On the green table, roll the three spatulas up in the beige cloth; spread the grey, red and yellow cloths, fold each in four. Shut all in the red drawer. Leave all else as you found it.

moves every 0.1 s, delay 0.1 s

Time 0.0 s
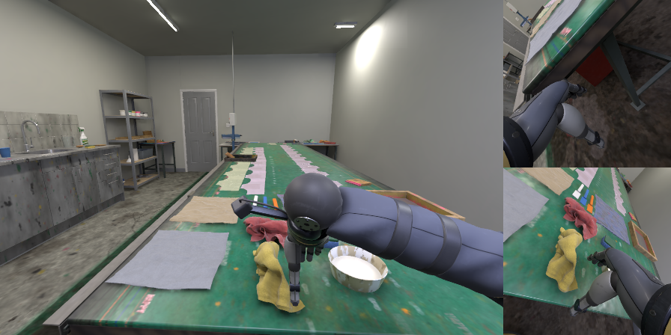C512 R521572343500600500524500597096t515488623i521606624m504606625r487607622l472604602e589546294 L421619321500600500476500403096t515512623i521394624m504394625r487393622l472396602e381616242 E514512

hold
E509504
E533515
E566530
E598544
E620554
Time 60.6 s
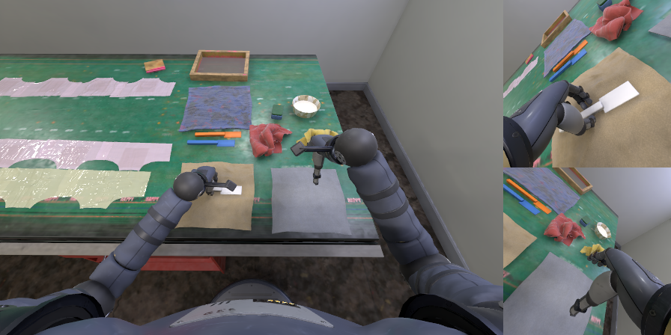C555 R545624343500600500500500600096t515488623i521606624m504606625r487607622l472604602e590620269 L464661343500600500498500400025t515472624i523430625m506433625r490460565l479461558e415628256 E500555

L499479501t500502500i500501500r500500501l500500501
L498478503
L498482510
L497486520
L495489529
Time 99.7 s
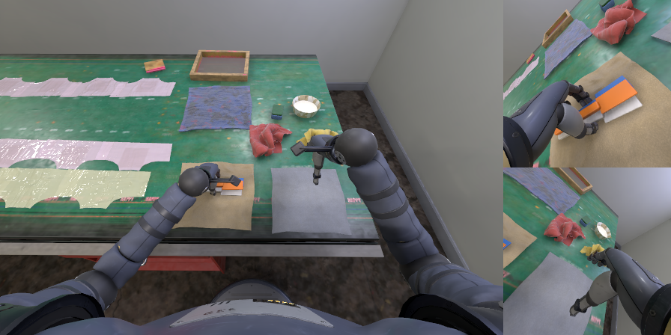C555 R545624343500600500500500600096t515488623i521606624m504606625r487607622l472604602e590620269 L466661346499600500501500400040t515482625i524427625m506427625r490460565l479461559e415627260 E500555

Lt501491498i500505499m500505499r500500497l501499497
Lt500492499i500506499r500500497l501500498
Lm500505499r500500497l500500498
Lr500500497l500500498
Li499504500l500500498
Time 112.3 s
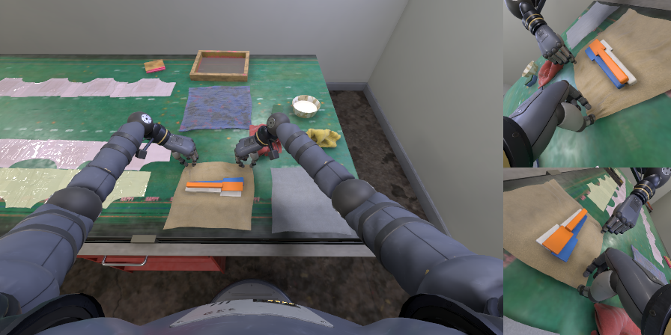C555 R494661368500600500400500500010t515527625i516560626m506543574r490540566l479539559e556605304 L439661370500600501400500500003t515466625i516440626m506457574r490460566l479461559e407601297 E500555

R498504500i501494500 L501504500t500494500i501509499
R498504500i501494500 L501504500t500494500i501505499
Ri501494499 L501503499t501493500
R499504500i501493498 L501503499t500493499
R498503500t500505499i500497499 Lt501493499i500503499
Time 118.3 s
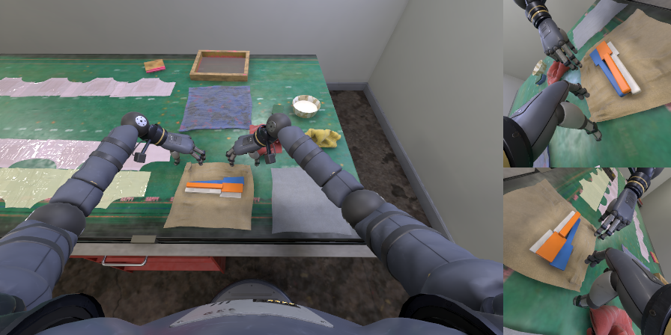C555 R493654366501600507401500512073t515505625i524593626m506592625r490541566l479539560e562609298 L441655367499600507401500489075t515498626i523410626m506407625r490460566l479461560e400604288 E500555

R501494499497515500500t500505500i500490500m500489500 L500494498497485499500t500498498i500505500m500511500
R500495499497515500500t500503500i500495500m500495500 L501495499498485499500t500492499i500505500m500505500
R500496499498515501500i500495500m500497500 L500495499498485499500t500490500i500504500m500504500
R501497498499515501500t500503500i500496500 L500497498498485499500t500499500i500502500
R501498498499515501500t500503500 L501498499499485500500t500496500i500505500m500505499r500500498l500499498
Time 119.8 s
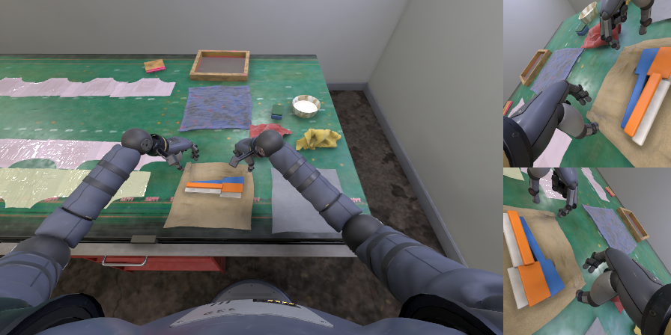C555 R493652363500600500446500584046t515516624i524577626m506577625r490540566l479539560e562619287 L441652365500600500446500416047t515484625i523423625m506422625r490460566l479461560e395610273 E500555

R500506498500516500500 L501506498500485500500
R500507498500515499500 L501507498500486500500
R499506498500511499500 L501506499500488501500
R499505498500508500500 L501505499500492501500
L501502500500496500500
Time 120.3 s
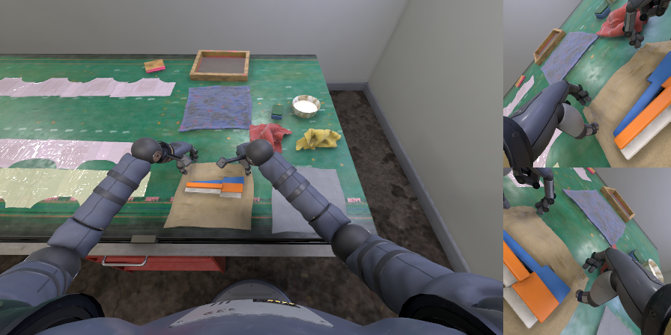C555 R493656362500600500471500596046t515516624i524577626m506577625r490540566l479539560e556622283 L442656364500600500470500404047t515484625i523423625m506422625r490460566l479461560e399615270 E500555

hold
hold
R501502500 L500502499
R501504500 L500505499
R501507499 L501508499
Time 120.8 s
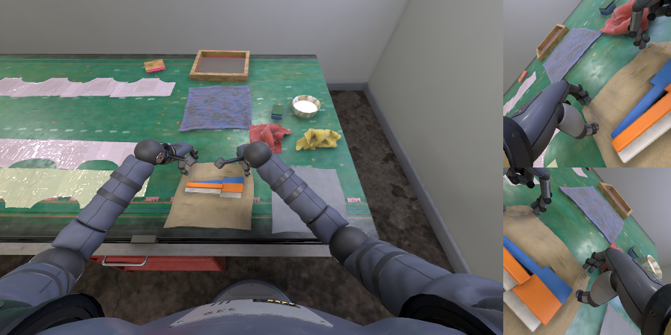C555 R493657362500600500474500597046t515516624i524577626m506577625r490540566l479539560e556623282 L442656364500600500474500403047t515484625i523423625m506422625r490460566l479461560e400616270 E500555

R501508499 L501509499
R501508499 L500507499
R501506499 L500505500
hold
hold
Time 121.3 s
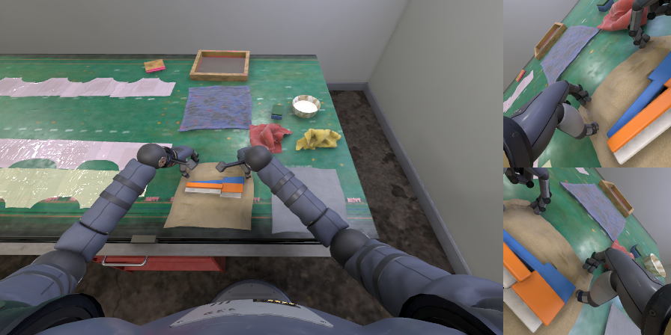C555 R493660362500600500474500597046t515516624i524577626m506577625r490540566l479539560e556623281 L442661364500600500474500404047t515484625i523423625m506422625r490460566l479461560e401617269 E500555

R500500500 L500500500
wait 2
R500501500 L500501500
R500502500 L500502500
R500503500 L501502500
R500503500 L500503500
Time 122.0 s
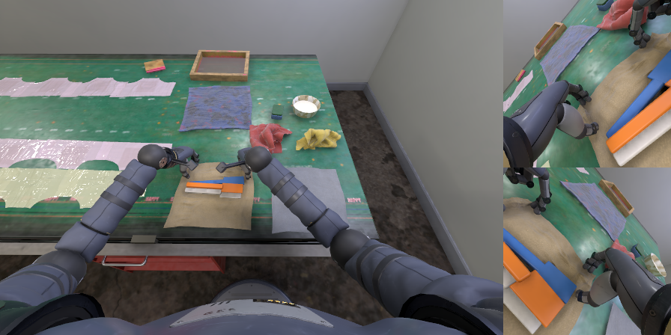C555 R493661362500600500474500597046t515516624i524577626m506577625r490540566l479539560e556623281 L442661364500600500474500404046t515484625i523423625m506423625r490460566l479461560e401617269 E500555

R500504500m500501500
L500503499
L500504500
Li501500500
Lm501500501
hold
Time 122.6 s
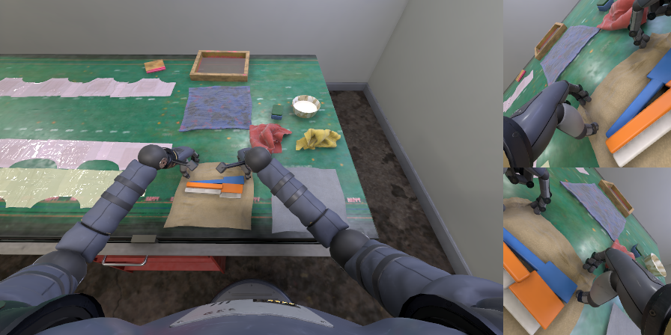C555 R493661362500600500474500597046t515516624i524577625m506578625r490540566l479539560e556624281 L442661364500600500474500403046t515484624i524423625m506423625r490460566l479461560e401617269 E500555

Li501499500
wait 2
R500504499t500505500i500495500m500495500 Lt500495500i500505500m500505500
L500504499
R500504498m500495500 L500504498
Rt501505500i500494500m500495500 L500504497t500495500i499505500m500501500
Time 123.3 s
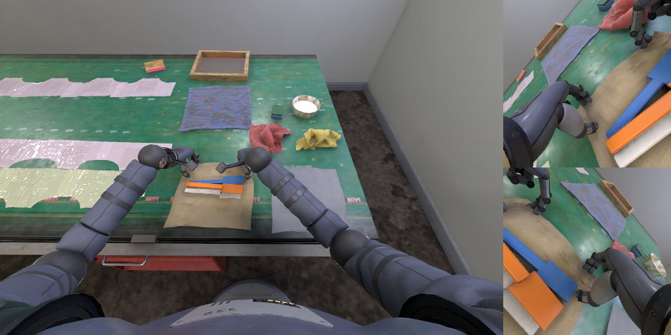C555 R493661362500600500474500597043t514517624i524576626m506573625r490540566l479539560e556624281 L442661364500600501474501403041t515481625i524426625m507424625r490460566l479461560e401617269 E500555

R501504498t501505500i500494500m500495500 Li499505500
R501504498t501505500i500496500m500495500 L500505497t500495500i500505500
Rt500505500i500498499m500494500 Lt500494500i500505500m500501500
R501505497t500505500m500494500 L499505497t500494500i500506500
Rt500506500m500494500 Lt500493500i500507500
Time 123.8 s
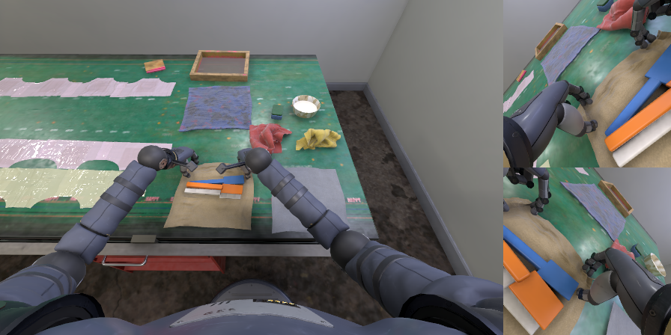C555 R493661361499600501474499597035t515521625i524575626m506567626r490540566l479539560e556624280 L442661364500600501474501403037t515478625i524430626m506424626r490460566l479461560e400617268 E500555

R501504498t500506500m500499499 L500505497t500493499i500503499
Rt500507499 L500505497t500494500
R501504497t500507499 L500505496t500494500
hold
R500503499 L499504498t501494500i499501500
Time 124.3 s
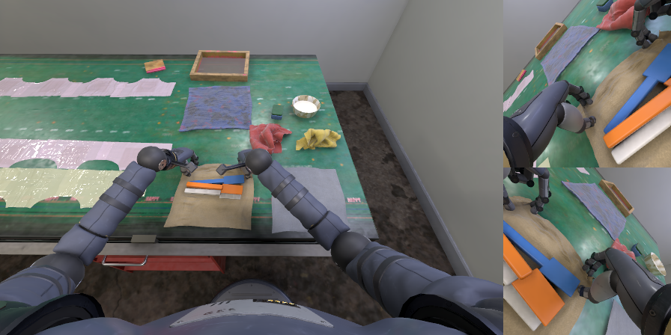C555 R494661360500600500474500597028t514527624i524574625m506566625r490540566l479539560e556624280 L442661363500600501474500403027t514469625i524431625m506425625r490460566l479461560e400617268 E500555

R500503499t501504500 Lt501494499
R500504499t501504500 L499505499t501493499
R500504499t501504500 L499505498t501493499
R500504499t501505500 Lt501494498i500503499m500503499
Rt501505500 L499504499t502487495i499508498m500507498r500500497l500500498
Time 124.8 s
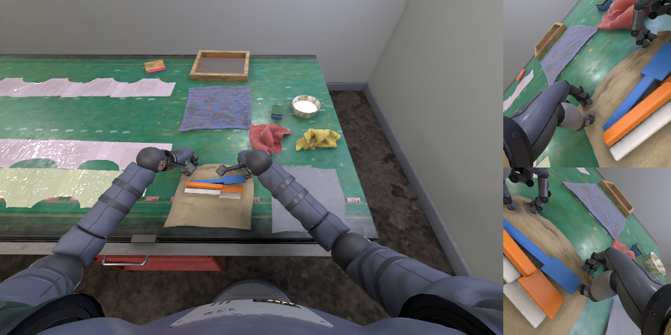C555 R494661360500600500474500597026t514530625i524574625m506566625r490540566l479539560e556624280 L442661362500600500474500403023t514465625i524430626m506424625r490460566l479461560e400617267 E500555

Rt501505500 Lt503480492i499512497m499511497
Rt502505499i499499500m500499500 Lt502483493i499512497r500500497l501500497
Rt502513496i499494499m500494498r500501498l500500498 L499504500t501491496r500500497
R501504500t503521493i499490499m500491497r500500497l501500497 Lt501494498m500502500r500500497l501499498
Rt503522491i499490498m499491496 L500504500i499507499r500500497l501500498
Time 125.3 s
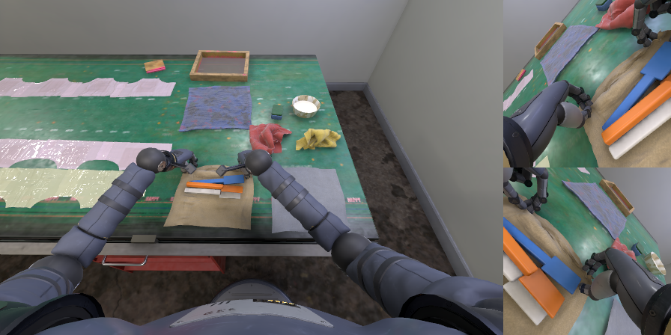C555 R494661359500600500474500597010t515541622i523570625m506561623r490540565l479539558e557625279 L442662362500600500474500403000t516449619i523437624m506435622r490460562l479460556e400617267 E500555

Rt502513495m499494498r500500497l501501497 Lm500502500r500500497l500500498
Ri499493499m500495499r500500497 Lt501493497i499508498l500500498
R500503500l500500498 Lm500502500r500499497l500500498
Rt500505498i500495499m500495498r500500497l500500498 Li499508498l500499498
Rt500507498i500495499m500494498l500500498 Lt502493497m500502499l500499498
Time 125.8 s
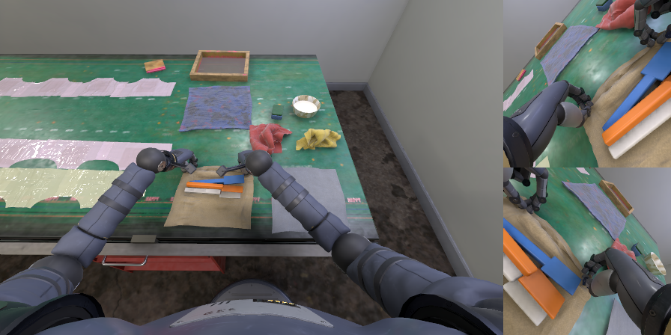C555 R494661360499600501474499597000t517549619i523564624m506558623r491540561l479540555e557625279 L442661362500600501474501403000t515448619i524439624m506437623r490459558l479460553e400617267 E500555

Rr500500497l500501498 Lr499499499
Ri499495499m500493498r499501498l500501498 Ll500499499
Rt500508497i499494499m499492497r499501498 Lt502493497i499508497r500499499
Rl500501499 Lm500502500r500499499
R501501499i499493498r500501499l500501499 L500503499r500498499
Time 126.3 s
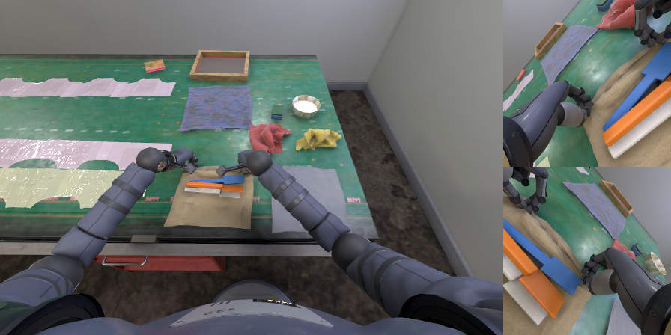C555 R494661360499600501474499597000t518550620i523564625m506558624r490541557l479541552e557625279 L442661362500600501474501403000t515447619i524439624m506438622r490458556l478458551e400617267 E500555

R501499499t500509496m500492497 L500500499i498508498
R501497501r500502499 L499497499t502493497m500503499
R501493501 L499494500i498509498
R501491501i499493498 L499492501t502492497
R501491502500500499500 L499491501i499509497m500503499
